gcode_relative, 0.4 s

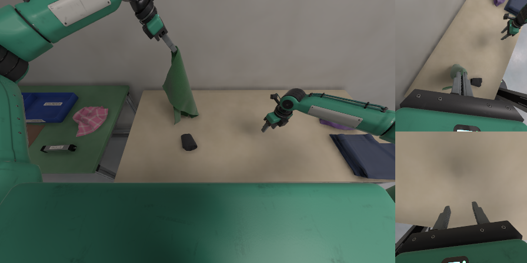R 522 -382 960, 0 1 -100, 35 -94 0, 54. L 698 100 1281, 16 -47 -87, -95 -32 0, 3. Base. Head 0 57. Camera 126 -1 1549, 54 0 -84, 0 -100 0

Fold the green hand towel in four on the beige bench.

T2 G91 G1 X0.0 Y0.0 Z0.0 A0.0 B0.0 C0.0 S2.5
